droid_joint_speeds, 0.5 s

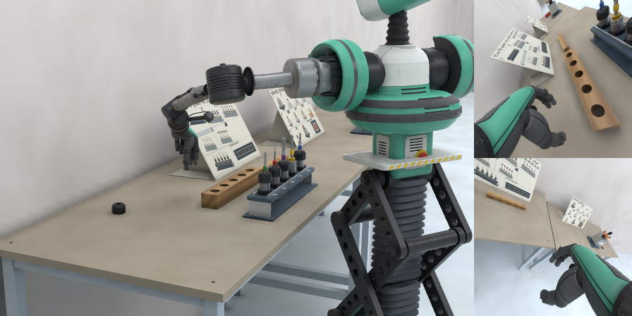R joints 130 118 -115 129 77 -70 8, 356 -421 1061, 0 1 -100, 100 9 0, 58, tips 15 10 124, 24 83 125, 6 83 125, -10 40 66, -22 40 59. L joints 88 85 -104 88 121 -45 -54, 459 448 932, -1 1 -100, -77 64 1, 58, tips 15 -10 124, 23 -83 125, 6 -84 126, -10 -40 66, -21 -39 59. Torso joints 324. Base. Camera -1479 1286 1473, 86 -45 -24, -46 -89 0

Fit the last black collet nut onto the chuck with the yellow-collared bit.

[0.00, 0.00, 0.00, 0.00, 0.00, 0.00, 0.00, 0.39, 0.000, 0.000, 0.000, 0.000, 0.000, 0.000, 0.000, 0.000, 0.000, 0.000, 0.000, 0.000, 0.000, 0.000, 0.000, -0.19, -0.03, 0.00, -0.43, 0.12, 0.27, 0.21, 0.39, 0.000, 0.000, 0.000, 0.000, 0.000, 0.000, 0.000, 0.000, 0.000, 0.000, 0.000, 0.000, 0.000, 0.000, 0.000, 0.000, 0.000, 0.000, 0.000]
